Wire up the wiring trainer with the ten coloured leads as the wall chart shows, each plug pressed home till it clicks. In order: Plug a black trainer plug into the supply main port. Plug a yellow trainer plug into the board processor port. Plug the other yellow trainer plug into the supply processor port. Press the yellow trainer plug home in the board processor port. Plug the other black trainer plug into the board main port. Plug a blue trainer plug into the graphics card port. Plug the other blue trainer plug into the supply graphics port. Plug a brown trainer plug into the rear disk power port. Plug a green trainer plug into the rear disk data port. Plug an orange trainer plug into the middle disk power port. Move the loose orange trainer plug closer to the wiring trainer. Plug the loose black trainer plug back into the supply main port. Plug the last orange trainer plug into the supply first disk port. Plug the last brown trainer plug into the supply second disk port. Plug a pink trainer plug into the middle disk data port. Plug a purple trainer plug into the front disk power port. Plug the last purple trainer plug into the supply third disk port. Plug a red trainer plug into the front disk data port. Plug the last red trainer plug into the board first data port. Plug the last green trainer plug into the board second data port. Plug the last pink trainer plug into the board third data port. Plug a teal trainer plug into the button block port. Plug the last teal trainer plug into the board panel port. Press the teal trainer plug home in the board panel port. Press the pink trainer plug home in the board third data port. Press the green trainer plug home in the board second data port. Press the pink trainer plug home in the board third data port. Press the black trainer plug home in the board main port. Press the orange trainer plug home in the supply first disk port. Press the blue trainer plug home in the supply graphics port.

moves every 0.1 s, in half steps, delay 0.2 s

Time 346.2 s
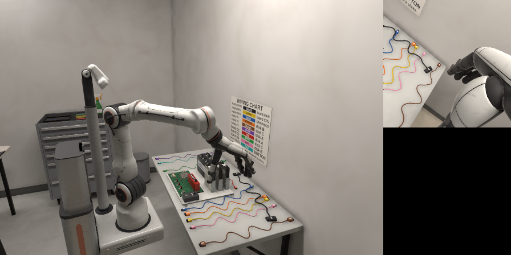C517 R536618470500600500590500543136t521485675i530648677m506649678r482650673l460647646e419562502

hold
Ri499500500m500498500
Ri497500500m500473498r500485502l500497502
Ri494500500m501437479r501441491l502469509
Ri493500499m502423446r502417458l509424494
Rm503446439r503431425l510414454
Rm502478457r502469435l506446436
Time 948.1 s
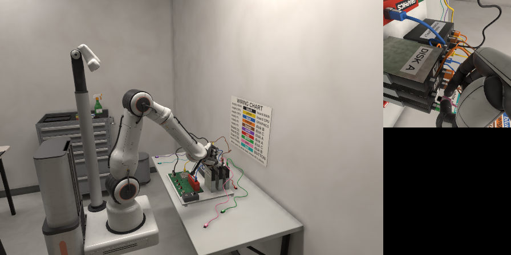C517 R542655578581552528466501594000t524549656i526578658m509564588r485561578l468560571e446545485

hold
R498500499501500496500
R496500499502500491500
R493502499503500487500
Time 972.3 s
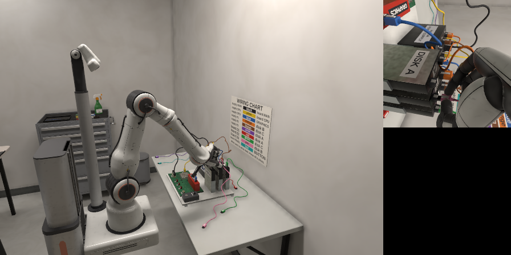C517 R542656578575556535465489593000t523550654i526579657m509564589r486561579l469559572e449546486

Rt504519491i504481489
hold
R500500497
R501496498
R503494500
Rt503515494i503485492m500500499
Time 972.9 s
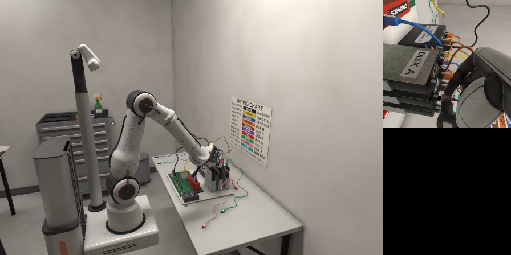C517 R542656578575556535465489593000t523550654i526579657m509564589r486561579l469559572e449546486

R500500500t502510496i502489494r500501499
R500504500t502509497i501490495
R498504499
R500504497r499500500
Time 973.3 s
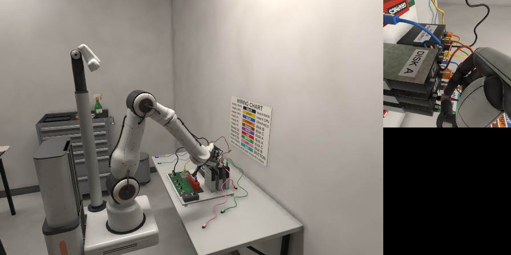C517 R543656578575556535465489593000t523550655i526579657m509564588r486561579l469559572e449546486

Rt502511495i502489494m500500501
Rt503513494i503487493
Rt503515494i503485492
Rt503516493i503484491
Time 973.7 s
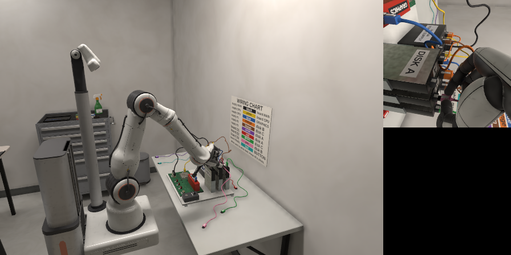C517 R543657578575556535465489593000t523550655i526579657m509564588r485562579l469560572e450546486

Rt503518492i503482490
Ri504481489
hold
R501504498499502504500t504519491
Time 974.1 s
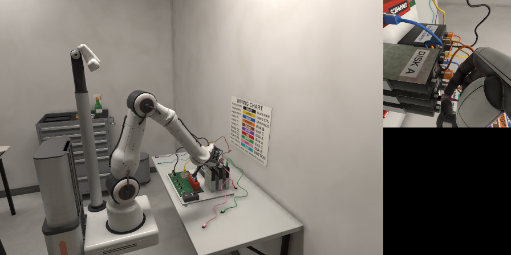C517 R543657578575556535465489593000t523550654i526579657m509564589r485562579l469560572e450546486

R504506498498504509500
R502510497501502508500
R502514497503500505500
R502518497503500505500
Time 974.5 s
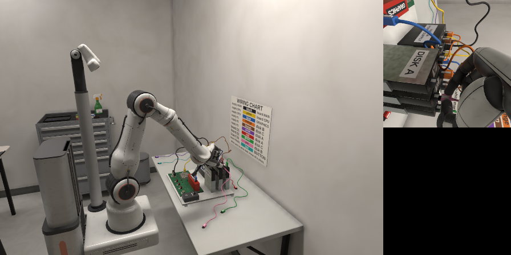C517 R543657578573559534466488593000t523550654i526579657m509564589r485562579l469560572e450546486

R501518496
R501518496500500503500
hold
R501512498
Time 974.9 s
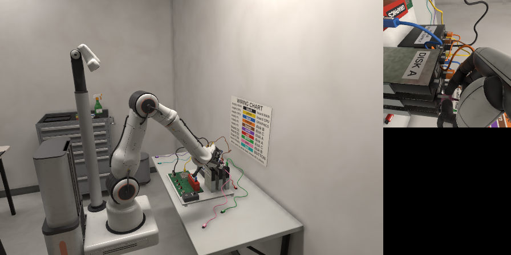C517 R543659578572560535466485593000t522551654i526579657m509564589r485562579l469560572e451546487

R501512498500502500500
R500508497498502499500
R500504497495500496500
R501502498
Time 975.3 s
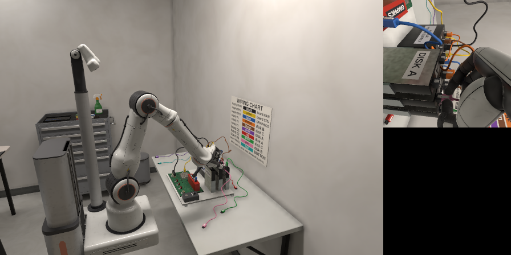C517 R543659578572560535467485593000t522551654i526579657m509564589r485562579l469560572e452547487

hold
hold
R500500497t504516493i503484491m500500501r500499501l501499501
R500498497t503508497i502493495m500498507r501497504l501498505
Rt502499499i500504498m499501510r500498508l502497510
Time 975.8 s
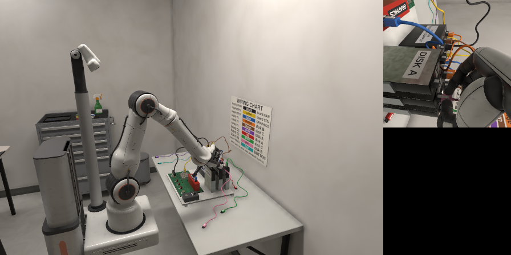C517 R543659578572560534466487593000t523551654i526579657m509564589r485562579l469560572e451546487

R500498497t501496500i499508499m499499513r500498508l501498507
R497496498t501495501i498507500m500499510r500499505l500499503
R492492497t501496501m500498508r500500503l500500502
R485484493t501499500i500501500m500500506r500500503l501500502
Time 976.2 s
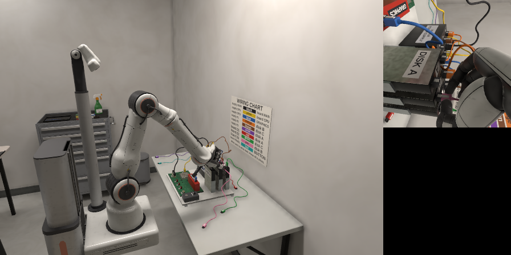C517 R543659578572560534466487593002t523550654i526582656m509563597r486559585l470556579e451546487

R476478491r500500503l501500502
R470472489t500501500i500499500m500501500r500500503l501500502
R469472488r500499502l500500502
R479480491m500500498r500499502
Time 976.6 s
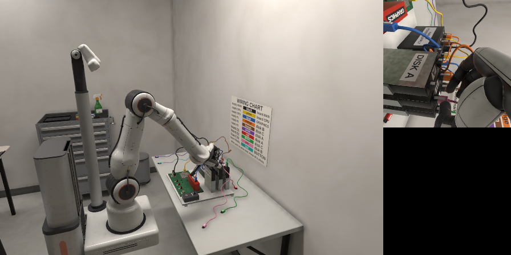C517 R540656577573560534466487593008t525546654i525588657m509562608r486558591l470556582e447545484

hold
Rm500500499
hold
hold
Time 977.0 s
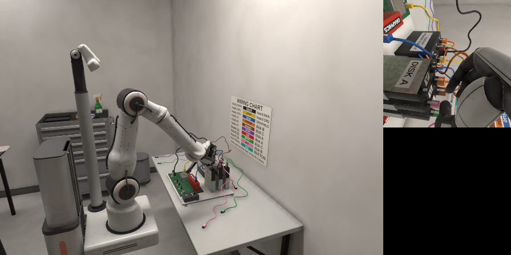C517 R536652576573560534466487593007t525546654i525587657m509562606r486557593l469556584e441543481

Rl501499500
R500498497
hold
hold
R500498497
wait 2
R492486497497506498500t499494500i499506500
R486474499495514496500t499490500i499509500
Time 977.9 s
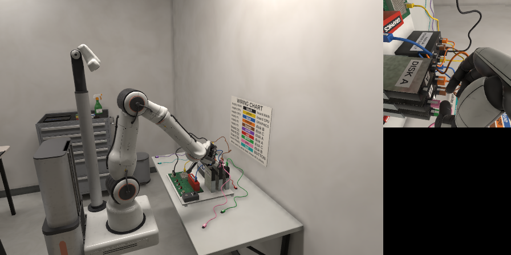C517 R536652575573560534466487593007t525546655i525587657m509562606r486557593l470555584e441543481

R477464507494520498500i499509500
R472462516492522501500
R467468525488520508500t500499500
R465476534486518514500
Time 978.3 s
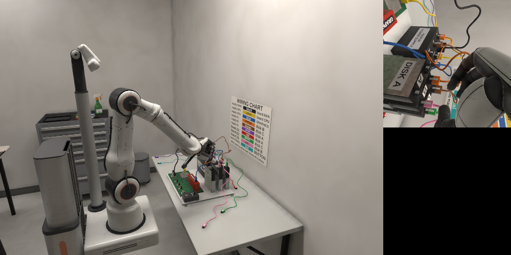C517 R533647576577560524477491597021t524537655i524596657m509562606r486557593l470555584e435542478

R461488543485516522500
R457502550485514529500i500499500
R456512552485510532500
R459522549488506534500
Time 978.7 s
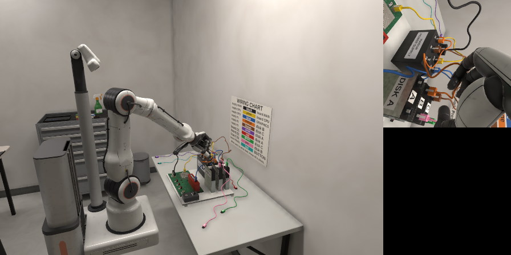C517 R525644583570571506491500600021t524537655i524597657m509562606r486557593l470555584e431542476

R460524544491502534500
R469522536493500528500
R480516525495500519500
R488512516499500514500
